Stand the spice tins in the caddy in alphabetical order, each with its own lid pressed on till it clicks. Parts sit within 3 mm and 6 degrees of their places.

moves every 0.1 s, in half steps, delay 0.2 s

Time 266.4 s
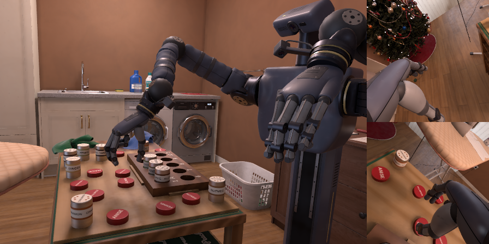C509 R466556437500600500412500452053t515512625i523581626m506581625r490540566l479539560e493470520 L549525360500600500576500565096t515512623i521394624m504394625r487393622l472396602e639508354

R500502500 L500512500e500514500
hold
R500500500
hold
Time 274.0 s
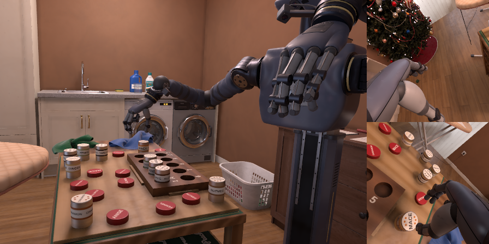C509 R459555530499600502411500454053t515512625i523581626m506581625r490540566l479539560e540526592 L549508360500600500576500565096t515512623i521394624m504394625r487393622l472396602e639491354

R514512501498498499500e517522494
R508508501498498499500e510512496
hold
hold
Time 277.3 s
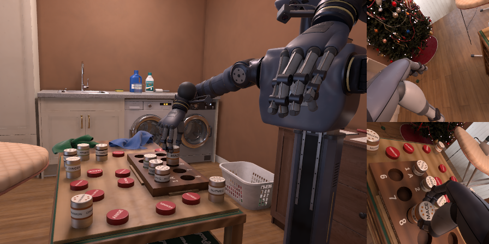C509 R497559482500600500448500415036t515521624i524572625m507572625r490542556l478542551e517518582 L549508360500600500576500565096t515512623i521394624m504394625r487393622l472396602e639491354

hold
hold
R500500500
R500504500
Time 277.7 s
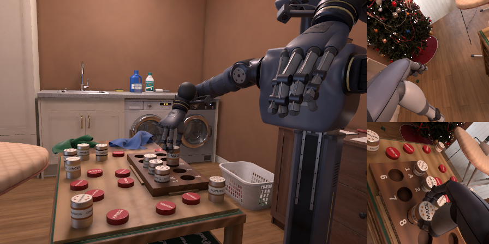C509 R497559481500600500448500415036t515521624i524572625m507572625r490542556l478542551e517518582 L549508360500600500576500565096t515512623i521394624m504394625r487393622l472396602e639491354

R500514500
R500524500
R500526500
R500522500
R500514500
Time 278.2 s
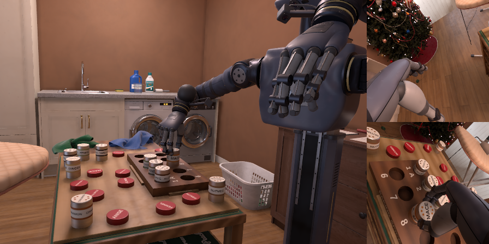C509 R497562481500600500448500415036t515521624i524572625m507572625r490542556l478542551e518520582 L549508360500600500576500565096t515512623i521394624m504394625r487393622l472396602e639491354

Rt506543481r500501500
hold
hold
R500500500t502523494i498487497m499488497
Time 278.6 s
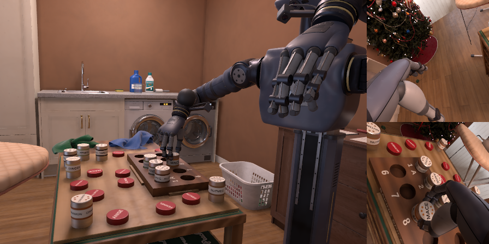C509 R497565481500600500448500415036t515521624i524572625m507572625r490542556l478542551e519522582 L549508360500600500576500565096t515512623i521394624m504394625r487393622l472396602e639491354

Rt499500500i500499500m500500501r500499500
R500502500t499499500i500501500m500502500
Rt500498500i500503500m501503500
R501500503t500498500i500504500m500504500
R501496503t500493500i500508500m500508500r500499502l500499501
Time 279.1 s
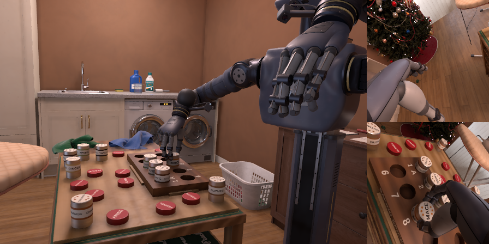C509 R497565481500600500448500415040t516518624i525573626m506573626r490542556l478541551e519522582 L549508360500600500576500565096t515512623i521394624m504394625r487393622l472396602e639491354

R500482500t500493500i499507500m500508500r500497503l500499503
R498470495t500496500i499504500m500503500r500499506l501497504
R490468481500502500500l501499506
R484472466r500499503l500500504
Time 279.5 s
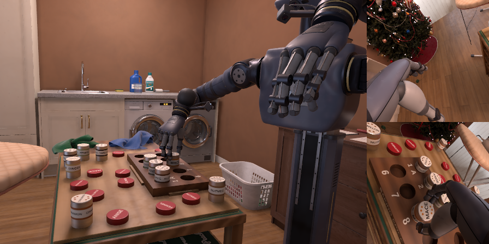C509 R497563482500600500448500415053t516513624i524580626m507581626r490541558l478541552e519521582 L549508360500600500576500565096t515512623i521394624m504394625r487393622l472396602e639491354

R473478448500504500500r500500502l500500502
R464486432500506500500t499501500r500500502l500500502
R458492417500508500500r500500502
R453494406499508502500r500500502l500500502
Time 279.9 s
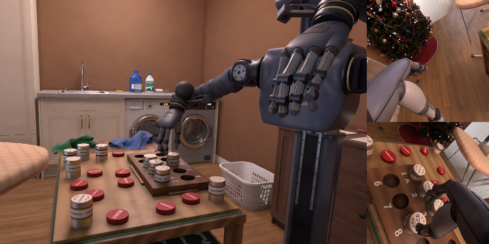C509 R493557473500600500446500416054t515512624i524581626m507581626r490540563l478539557e511529569 L549508360500600500576500565096t515512623i521394624m504394625r487393622l472396602e639491354

R450494403499508502500
R450496403499508502500
R452498404499508502500r500500501
R451500405499508502500
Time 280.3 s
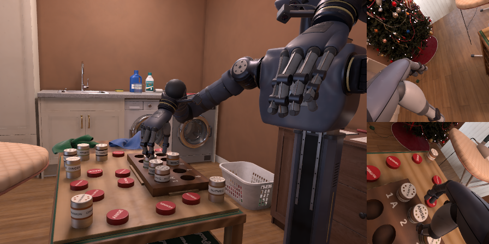C509 R484556456500600500441500419054t515512624i524581626m507581626r490540565l478539559e505537550 L549508360500600500576500565096t515512623i521394624m504394625r487393622l472396602e639491354

R449502405499508502500
R449502405497508501500
R449502405497508501500
R449504407499508502500
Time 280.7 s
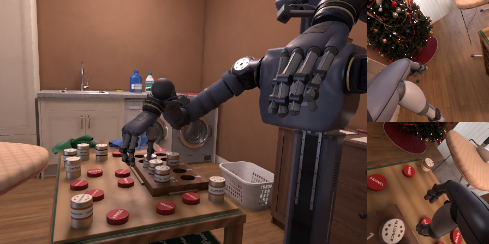C509 R473556435500600501437501422054t515512624i524581626m507581626r490540566l478539560e501540527 L549508360500600500576500565096t515512623i521394624m504394625r487393622l472396602e639491354

R449504405499508502500
R449506405497510501500
R450506409497510501500
R453508417497508501500
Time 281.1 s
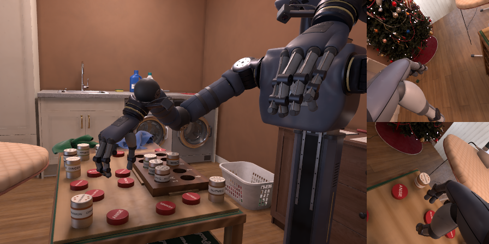C509 R462557412500600501432501426054t515512624i524581626m507581626r490540566l478539560e500534500 L549508360500600500576500565096t515512623i521394624m504394625r487393622l472396602e639491354

R461510431497506501500
R470512445497506501500
R477514465
R486514481
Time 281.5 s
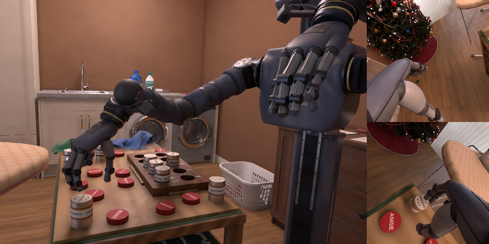C509 R453559395501600501429501430054t515512624i524581626m507581626r490540566l478539560e503525482 L549508360500600500576500565096t515512623i521394624m504394625r487393622l472396602e639491354

R494510493499502502500
R496504499
hold
R499500502
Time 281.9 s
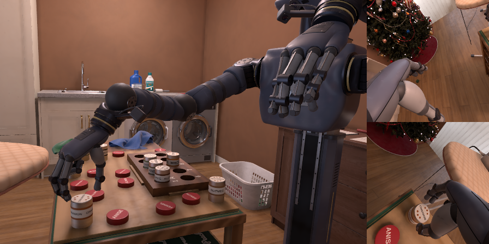C509 R451561391500600500428500431054t515512624i524581626m507581626r490540566l478539560e504523479 L549508360500600500576500565096t515512623i521394624m504394625r487393622l472396602e639491354

R499502502t500504500i500496500m500495500
R499514502t500505500i500495500
R499526502498500499500t500505500i500495500m500494500
R499528502t500504500i500495500m500494500
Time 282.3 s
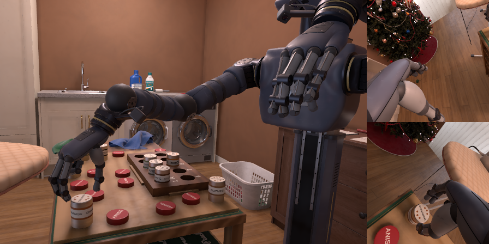C509 R450562391500600500427500431047t515515624i524578626m507577626r490540566l478539560e504523479 L549508360500600500576500565096t515512623i521394624m504394625r487393622l472396602e639491354

R499522502t500504500i500494500m500494500
R500512500t500499500i500494500m500499500
Rt500501500i500499500m500498500
Rt501518497i499493498m499491497r500501498l501500499
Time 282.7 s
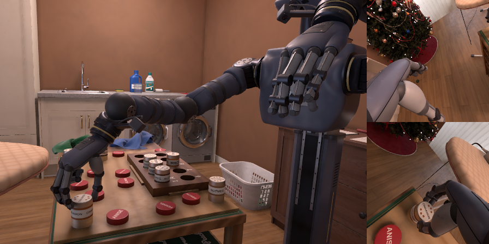C509 R450566391500600499428499431041t515517625i524573626m507573626r490540566l478539560e505525480 L549508360500600500576500565096t515512623i521394624m504394625r487393622l472396602e639491354

R501498503t503534490i498486496m499484494r500500497l501500497
R503486510t503533490i498485496
R503472519500502500500t503533490i498484496m500483494r500500497l501500497
R507466537500504500500r500500497
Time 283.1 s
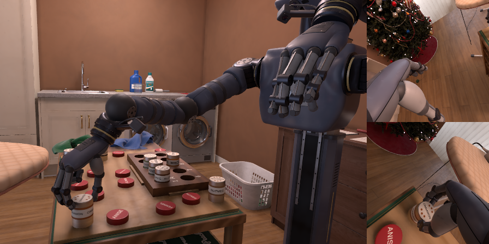C509 R450565392500600500428500431037t515520624i523572625m506572625r491540564l479539557e505525480 L549508360500600500576500565096t515512623i521394624m504394625r487393622l472396602e639491354

R512468556500506500500t503532490l500500498
R516470579501508498500t503534489i498482496m500482494r499500497l500500498e478530577
R521472594501510498500t504538486i498480494m499480492l500500498e479530591
R523474604501510498500t505542483i498478493m499478491r500501497l500501498
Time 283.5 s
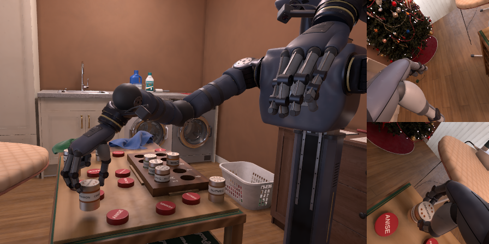C509 R453559403500600499425499434037t515520624i524572625m506572625r490540560l479539555e501530492 L549508360500600500576500565096t515512623i521394624m504394625r487393622l472396602e639491354

R524474608500510500500t505544482i497477493m499477491l500501498
R523474610501512498500r500501498
R521476609501512498500t505543482r499501499l500501499
R522476608501512498500
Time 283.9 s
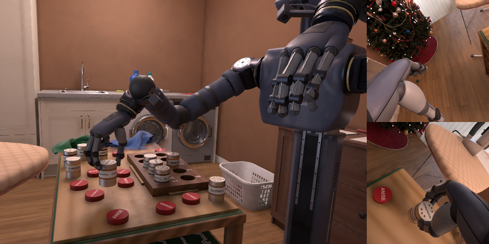C509 R457554423499600499420499440036t515520624i524572625m505571625r490541558l479540552e499535507 L549508360500600500576500565096t515512623i521394624m504394625r487393622l472396602e639491354

R524478608503510499500
R524480608503510499500r500501499l500501499
R523480610501512498500
R523482610501512498500
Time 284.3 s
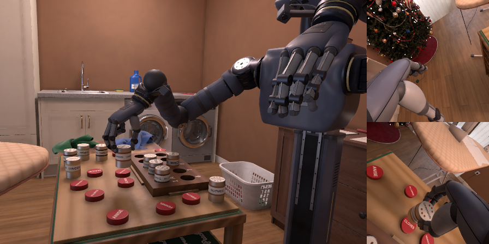C509 R462549446499600500416499446036t515520624i523572626m505571626r490541557l478541552e499538527 L549508360500600500576500565096t515512623i521394624m504394625r487393622l472396602e639491354

R522486608501512498500e518478606
R521494605501510498500
R520500601501510498500
R517512586500508500500
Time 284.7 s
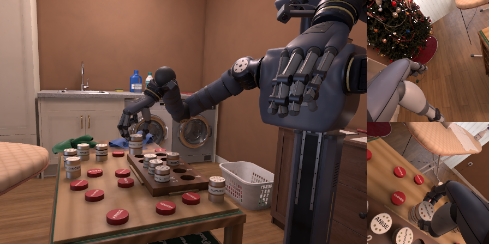C509 R467546469500600499411499454036t515520624i523572626m505571626r490542556l478542551e502535548 L549508360500600500576500565096t515512623i521394624m504394625r487393622l472396602e639491354

R514522568500506500500
R510534545503506499500
R507542526
R502546512
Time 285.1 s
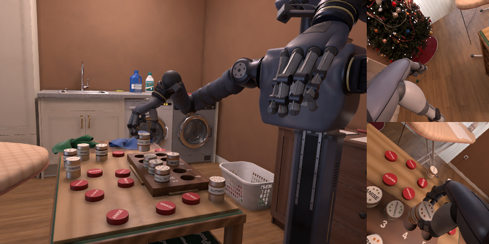C509 R471549486500600499409499459036t515520624i523572626m505571626r490542556l478542551e511529569 L549508360500600500576500565096t515512623i521394624m504394625r487393622l472396602e639491354

R500540504
R500524500
Rt504543482i498476492r500501500
R500500500
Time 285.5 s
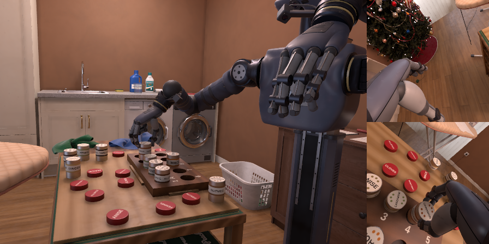C509 R471558488500600500408500460036t515520624i523572626m505571626r490542556l478542551e516530573 L549508360500600500576500565096t515512623i521394624m504394625r487393622l472396602e639491354

hold
hold
R501502503497500501500
R501504503496500500500
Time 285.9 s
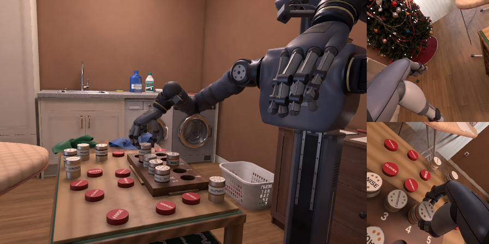C509 R471559488500600500408500460036t514520624i524571625m505571626r490543556l478542551e516531574 L549508360500600500576500565096t515512623i521394624m504394625r487393622l472396602e639491354

R499514502497500501500
R500524500
R500528500
R500524500
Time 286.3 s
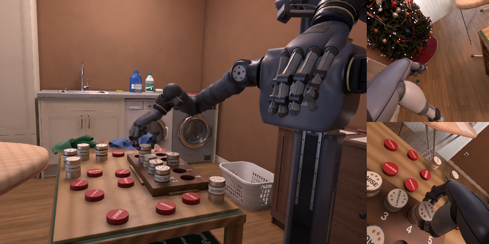C509 R471561489499600498408499460036t514520624i524571625m505571626r490543556l478542551e517531575 L549508360500600500576500565096t515512623i521394624m504394625r487393622l472396602e639491354

R502514501
hold
hold
hold
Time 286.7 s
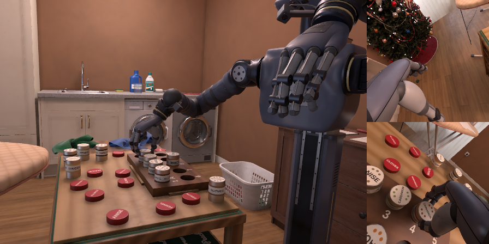C509 R471565489499600498408499460036t514520624i524571625m505571626r490543556l478542551e519533575 L549508360500600500576500565096t515512623i521394624m504394625r487393622l472396602e639491354

R500502500t502523494i498488497m501488496
Rt501500500i500499500m500499500
Rt500499500i500502500m500501500
Rt500498500i500503500m499503500
Rt500498500i500504500m500503500
R502498501t500493500i500507500m500507500r500499502l500499501
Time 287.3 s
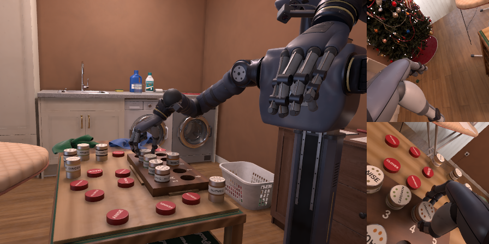C509 R471565489499600498408499460040t514518624i524573626m505573626r490543556l478542551e519533575 L549508360500600500576500565096t515512623i521394624m504394625r487393622l472396602e639491354

R500484500t501493500i500507500m501508500r500498504l500500503
R494472500t501496500i500504500m501505500r500499503l500499503
R479468498r500499506l501498506
R462472498t501501500r500499505
